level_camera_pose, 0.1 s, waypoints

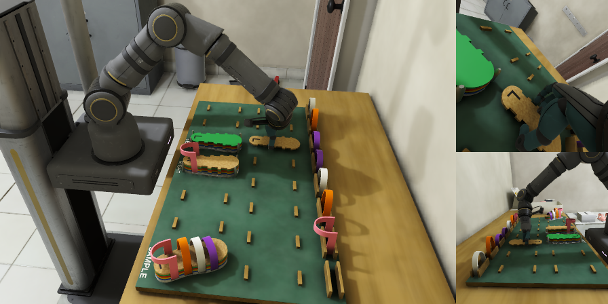R 130 627 865, 0 100 0, 10 0 99, 31, tips 13 9 91, 13 69 92, 5 37 62. Base. Camera 650, 1 61 79, 100 -1 0
R532657466500600500510500599031t500500500i500500500m500500500 B500500500

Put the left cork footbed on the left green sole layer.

R532656466500600500511500599025t501506500i501495500
